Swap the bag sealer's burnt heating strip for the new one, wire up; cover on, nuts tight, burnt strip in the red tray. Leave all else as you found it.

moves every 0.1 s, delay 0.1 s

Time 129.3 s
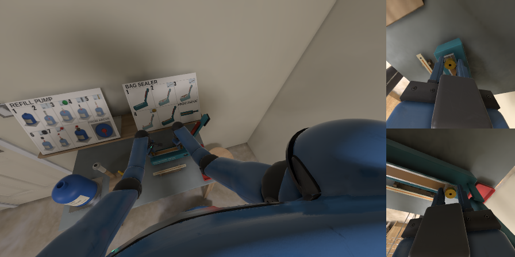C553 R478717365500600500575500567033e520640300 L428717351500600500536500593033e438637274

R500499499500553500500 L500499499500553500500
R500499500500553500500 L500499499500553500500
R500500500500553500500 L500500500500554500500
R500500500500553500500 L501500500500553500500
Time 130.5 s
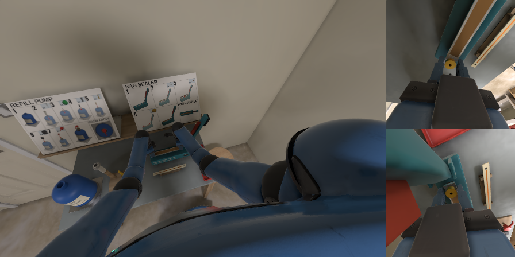C553 R478717366500600500508500400033e520640300 L428717351500600500552500415033e438636274

R501500500500500500483 L500500499500499500483
hold
L500499500500500500500
hold
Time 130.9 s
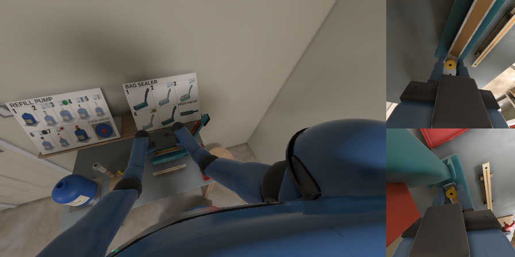C553 R478717366500600500508500400033e520640299 L428717350500600500553500415033e438637274

hold
hold
R500499501500496500500 L500500500500496500500
R500499501500477500500 L500500500500477500500
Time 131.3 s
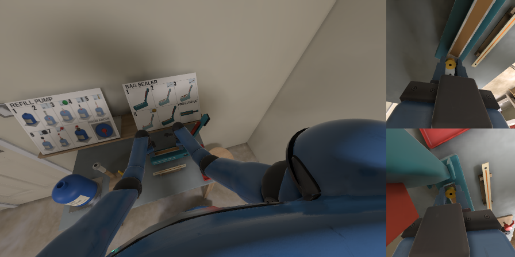C553 R478717365500600500508500400026e520640300 L428717350500600500553500415026e438636274

R500499501500457500500 L500500500500457500500
R500499501500448500500 L500500500500449500500
R500499500500447501500 L500500500500447500500
R500499500500447500500 L500499500500447500500
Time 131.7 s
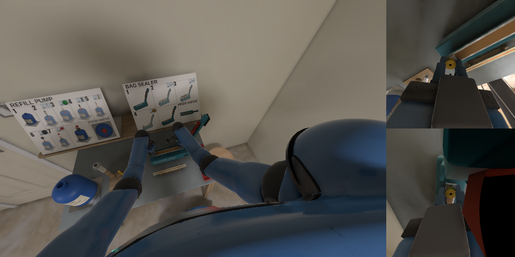C553 R478717365500600500567500425026e520640300 L428717351500600500593500464026e438636274

R500498500500447500500 L500499500500447500500
R500498500500447500500 L500499500500447500500
R500498500500446500500 L500499500500447500500
R500498500500446500500 L500498500500447500500
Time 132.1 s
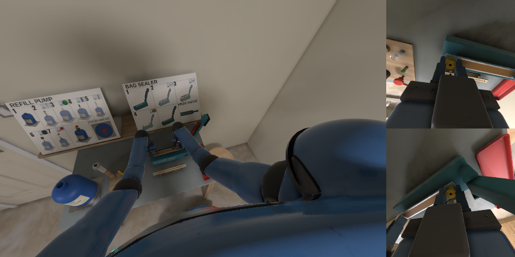C553 R478717365500600500600500498026e520640300 L428717350500600500590500543026e438637274

R500498500500447500500 L500498500500446500500
R500497500500447500500 L500498500500446500500
R500497500500447500500 L500498500500447500500
R500497500500447500500 L500498500500447500500
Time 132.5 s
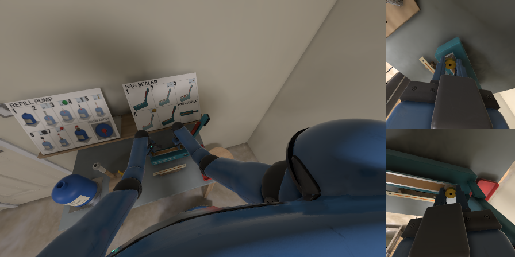C553 R478717365500600500570500572026e520640299 L428716350500600500529500596026e438637274

R500497500500451500500 L500498500500451500500
R501500500500469500500 L500499500500470500500
L500500500500490500500
R500500500
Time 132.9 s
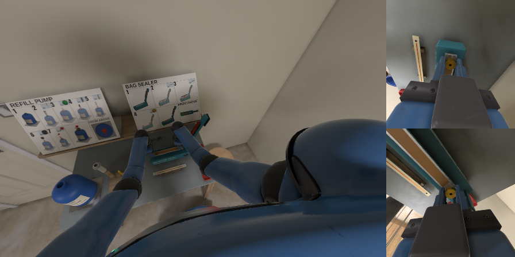C553 R478716366500600500519500598026e520640300 L428716351500600500473500596026e438637274

hold
R500499500 L500499500
R500494500 L500494499
R501489498 L501489497500502500500
R504490487 L504490488500511500500
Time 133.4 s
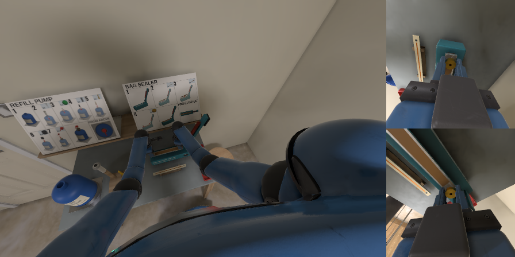C553 R478715365500600500519500598026e520640299 L428715350500600500473500596026e438637273

R507493475 L508493477500522500500
R511501465 L511501465500533500500
R513508458 L513508457500539500500
R513514457 L513514456500539500500
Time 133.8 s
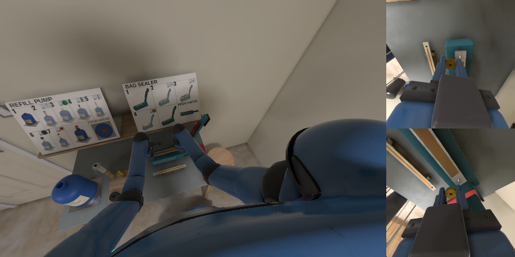C553 R482713353500600500519500598026e528648285 L431713339500600500512499599026e441647256

R512519459 L513519458500536500500
R512523461 L512523461499533500500
R512525462 L511526463499530500500
R511527463 L511527463500528500500
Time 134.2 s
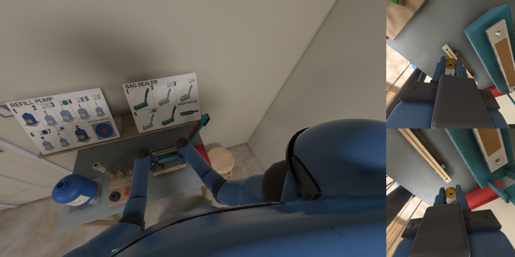C553 R487722336500600500519500598026e536653271 L437722321500600500561500579026e444652240

R511527465 L511526464500527500500
R509523471 L509523471500522500500
R506519478 L506520479500516500500
R504517487 L504517487500510500500
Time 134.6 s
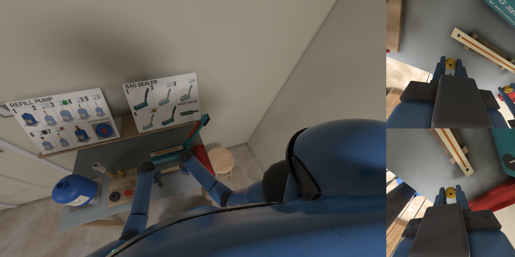C553 R491733322500600500519500598026e542654263 L441733307500600500586500551026e445654229

R502516494 L502516494500505500500
R500515498 L500515499
R500513500 L500513500
R500507500 L500507500
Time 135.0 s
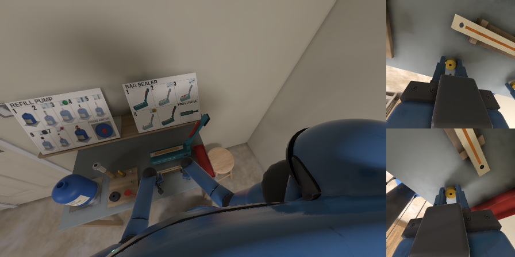C553 R492740319500600500519500598026e542654263 L442740304500600500589500545026e445654229

hold
R500500500
hold
R500500500500500500516 L500501500500500500516
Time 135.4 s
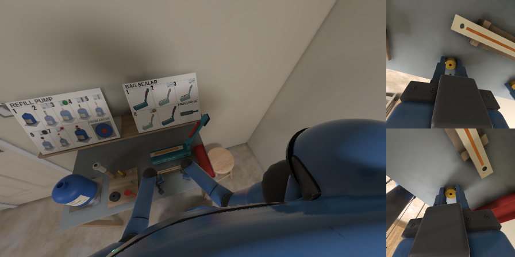C553 R492742319500600500519500598026e542654263 L442741304500600500589500545026e445654229

hold
R500500500
hold
L500499500
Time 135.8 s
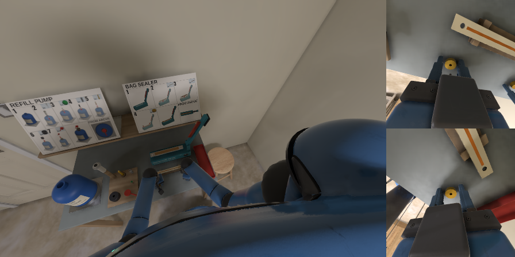C553 R492742319500600500519500598042e542654263 L442742304500600500589500545042e445654229

hold
hold
hold
R500492500 L500486501500501499500
R500484501500500500496 L501472505501506499506
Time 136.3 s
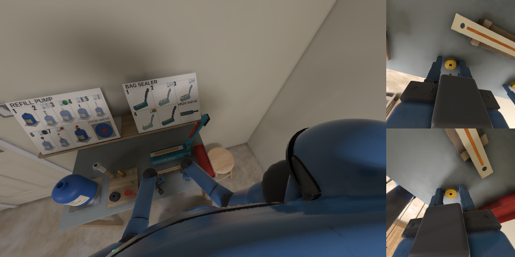C553 R492742319500600500519500598042e542654263 L442741304500600500589500545042e445654229

R498477503500499502500 L504466519503521497500
R496473507499496505500 L508466534506537496500
R493472514499493508506 L509468543509545496500
R490473519499491510500 L509471545510548496500
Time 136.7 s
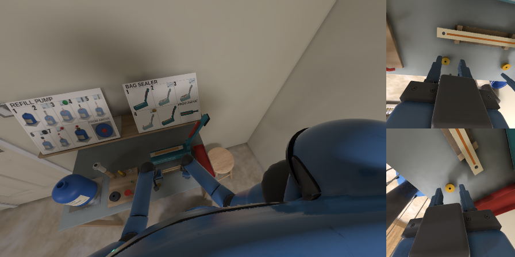C553 R491730321495600499515502599042e543654262 L444726315506600506600493506048e444654234

R489474522500489511500 L509472547512549497500
R489474522501489512500 L509474548513549498500
R489475520501490512500 L508481549512547498500
R490477517501491511500 L507488549511543497500
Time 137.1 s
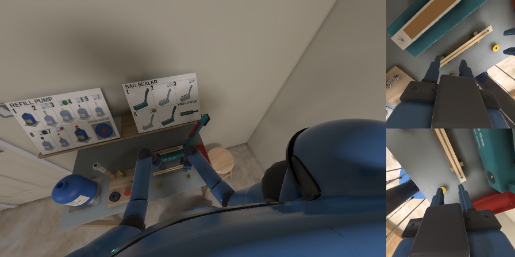C553 R486720329480598497500503600038e542654264 L448715333517598514582494443048e444651245

R493483514501493508500 L505496544507535496500
R495489510501495506500 L504504539504527496500
R497493505 L502509529502519497500
L501513516501511499500
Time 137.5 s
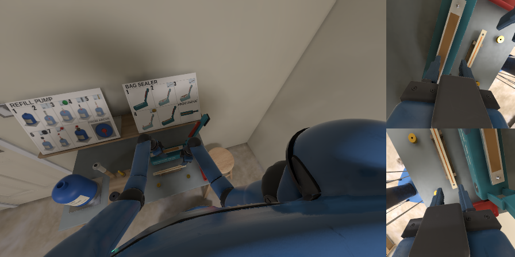C553 R483712336467594496489500599038e541654268 L450714353530595511539499408048e440641268

L500516506501505500500
L500517501
L500511499
R500500500 L500504499
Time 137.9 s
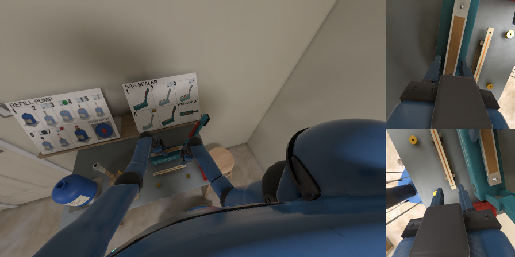C553 R483712336467594496489500599038e541654268 L451720357533594509529499404048e439632280

hold
hold
hold
hold
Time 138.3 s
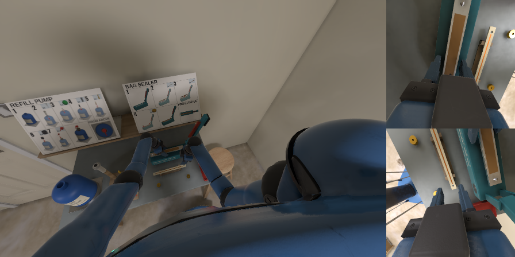C553 R483712336467594496489500599038e541654268 L451722357533594509529499404048e439632280

hold
L500500500501501500472
hold
hold
L500500500
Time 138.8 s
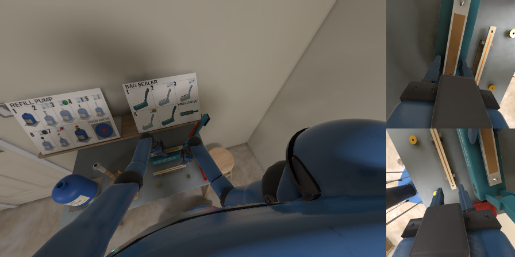C553 R483712336467594496489500599038e541654268 L451722357533594510528500404048e439632280

hold
hold
hold
hold
L500489500
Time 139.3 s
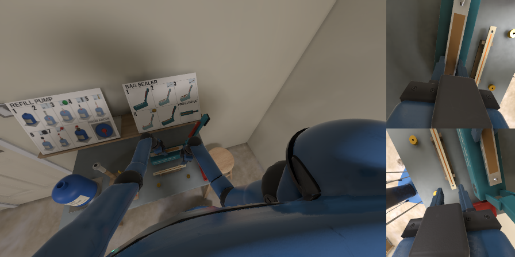C553 R483712336467594496489500599038e541654268 L451722357533594510528500404029e439632280

L499478499
L492474496
L483475493
L470482489
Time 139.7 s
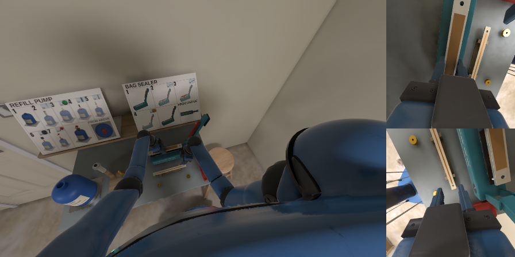C553 R483712336467594496489500599038e541654268 L448713356532594510528501404029e439636274

R498499501500499500500 L460490485
R491499507500497500500 L456493483
R482498514500496500500 L456493484
R473497522500494500500 L456493484
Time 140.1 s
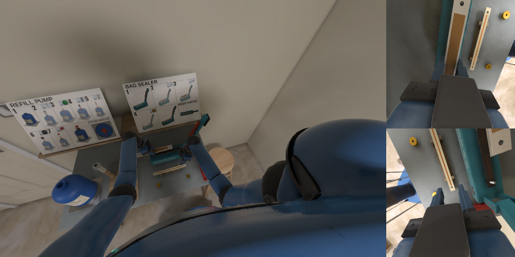C553 R480711338467594495486500599038e540653270 L430708350533594510528501404029e433640269

R468497526500492500503 L458493485
R466498528500492501500 L466494488
R466501528500493501500 L476496491
R470507526500495500500 L488497496
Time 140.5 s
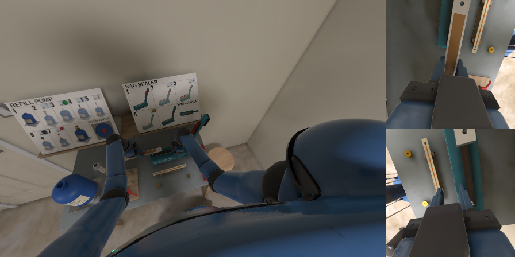C553 R466711350467594491475501597038e529649285 L414705344533594510528500404029e427640265

R474513523500498500495 L497498499
R483515515
R492515507501500500500
R498515502
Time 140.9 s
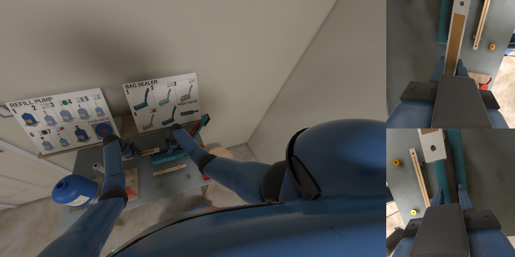C553 R456717358468594489471501596036e518639300 L412705343533594510528500404029e425640265

R500514500
R501508500
hold
hold
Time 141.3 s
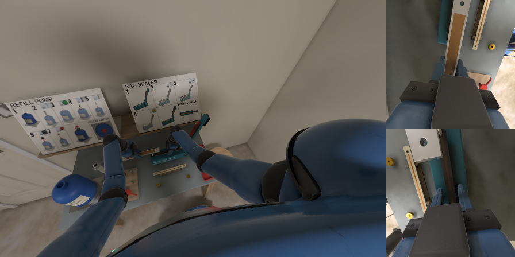C553 R456721359468594490471501596036e516637303 L412705343533594510528500404029e425640265

hold
R500500500500500500474
hold
hold
hold
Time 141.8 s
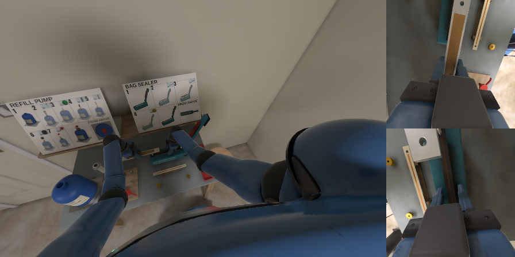C553 R456722359468594490471501596036e516637303 L412705343533594510528500404029e425640265

hold
hold
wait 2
R500493499
R500481499
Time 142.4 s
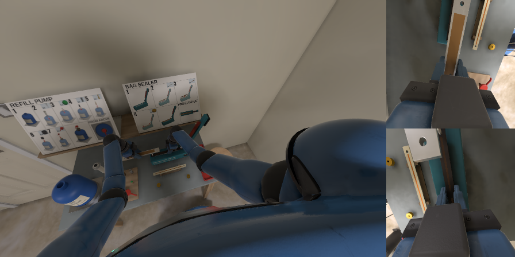C553 R456722359468594490471501596019e516637303 L412705343533594510528500404029e425640265

R502475494
R505478485 L500499499
R507486478
R507493476
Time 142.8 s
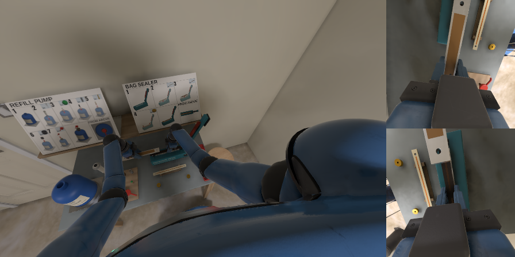C553 R457713356468594490471500596019e520642296 L412705343533594510528500404029e425640265

R505498482
R502500492
hold
hold
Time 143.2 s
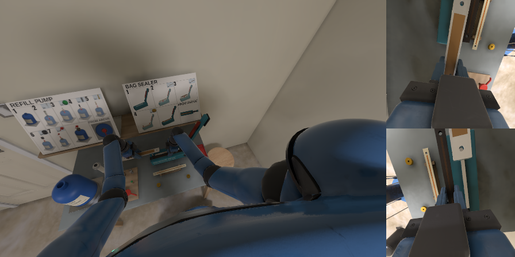C553 R459711349468594490471500596019e524646290 L412705343533594510528500404029e425640265

hold
R513500495500503500500
R528501490500507500500
R539502485500510501500
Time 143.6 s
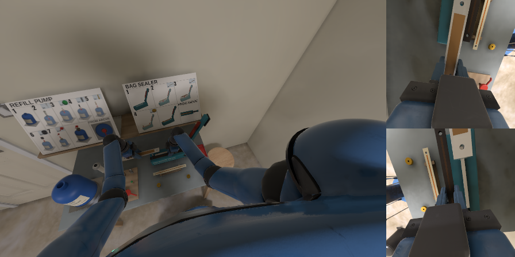C553 R461711348468594490473501596019e526647288 L412705343533594510528500404029e426640264

R546503483500512501500
R550504483500514500500
R550505485500518499500
R549507489500525499500
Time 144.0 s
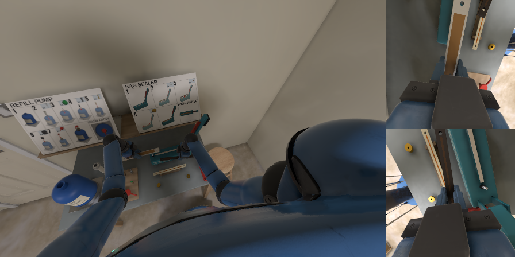C553 R480712341465594497491500600019e538653273 L412705343533594510528500404029e425640265

R549508492500532500500
R546508494500536500500
R543508497500538499500
R539510500500538499500
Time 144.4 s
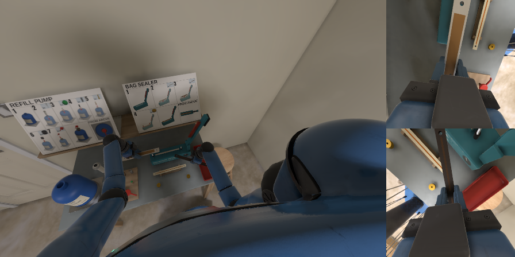C553 R502716337468594512537501593019e548654254 L412705343533594510528500404029e425640265

R534513503501538500500
R526518508501538500500
R519523511500536499500
R510523512500530499500
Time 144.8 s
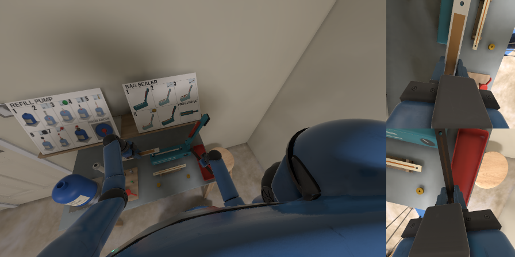C553 R517722338480594528582501557019e550654246 L412705343533594510528500404029e425640265

R503519512500522500500
R501510507500512500500
hold
hold
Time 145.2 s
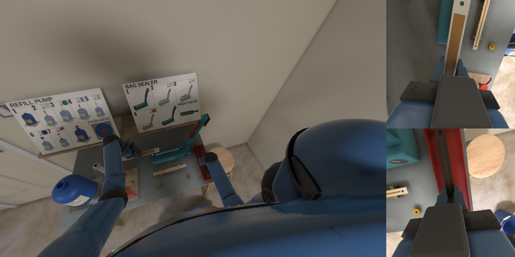C553 R520730343491594533597500526019e549654249 L412705343533594510528500404029e425640265

hold
hold
hold
R500510500
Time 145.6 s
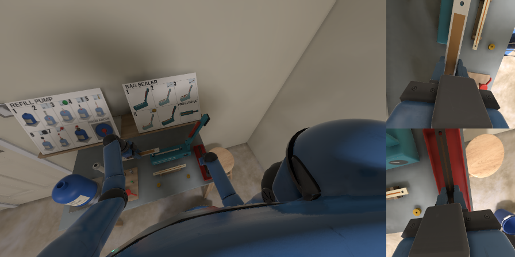C553 R520730343491594533597500526019e549654250 L412705343533594510528500404029e425640265

R500520500
R500522500
R500519500500500500515
R500511500
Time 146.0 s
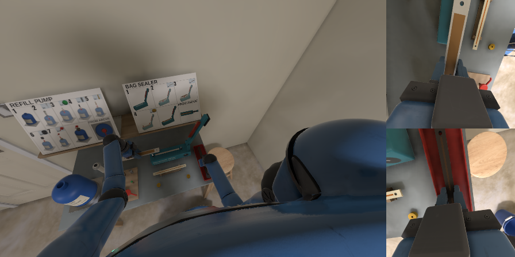C553 R520737343491594533597500526019e548654252 L412705343533594510528500404029e425640265

hold
hold
hold
hold
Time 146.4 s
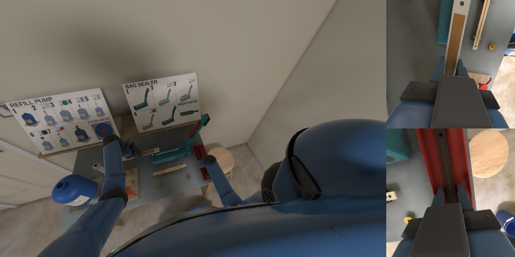C553 R520740343491594533597500526034e548654253 L412705343533594510528500404029e425640265

R500485500500500500508
R497472499500498500500
R482470496500486500500
R466476494500473500500
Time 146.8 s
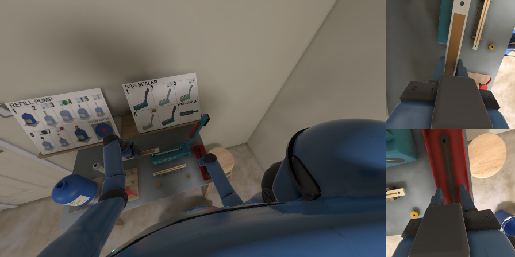C553 R518732342490594533596500530042e549654251 L412705343533594510528500404029e425640265

R456485492500466500500
R452493491500463501500
R451498491500461501500
R452501490500461500500
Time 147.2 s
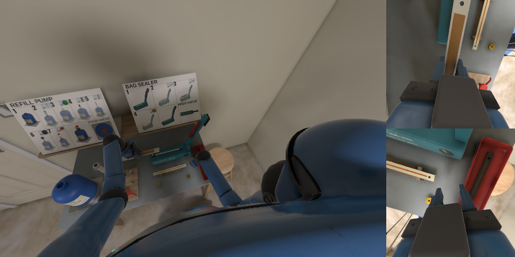C553 R499726339475594523568500574042e548654254 L412705343533594510528500404029e425640265

R452503489499461500500
R453505489499461501500
R453506490500461501500
R455507489500462500500
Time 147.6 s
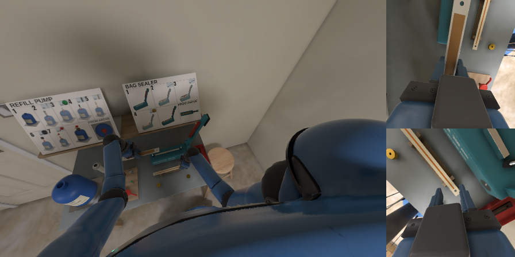C553 R478728334466594505515500599042e542654265 L412705343533594510528500404029e425640265

R463506491500469500500
R474505494499477501500
R486502497499488501500
R496500499500496500500
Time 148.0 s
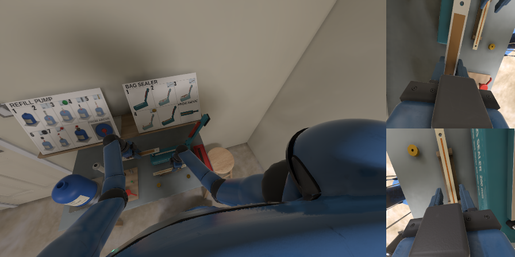C553 R464731331467594490472500596042e532651276 L412705343533594510528500404029e426640265

hold
hold
hold
hold
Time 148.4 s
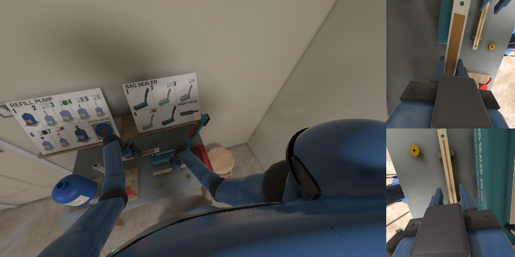C553 R463731331467594490471500596042e530651278 L412705343533594510528500404029e425640265

R498507499500500500494
R495515499
R495517499
R495514499
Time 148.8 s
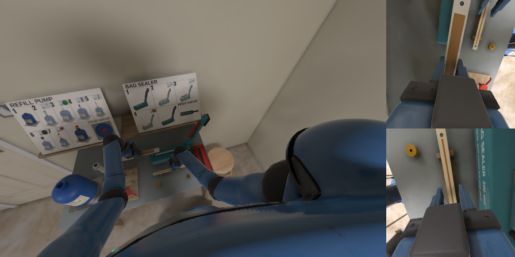C553 R462736331467594490471500596036e528650280 L412705343533594510528500404029e425640265

R497508499
hold
hold
R500500499500501500474
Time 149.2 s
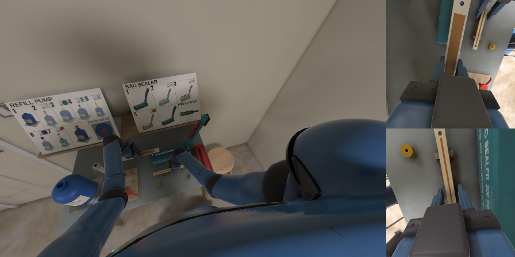C553 R461738330467594490471500596036e527650281 L412705343533594510528500404029e425640265

hold
hold
hold
hold
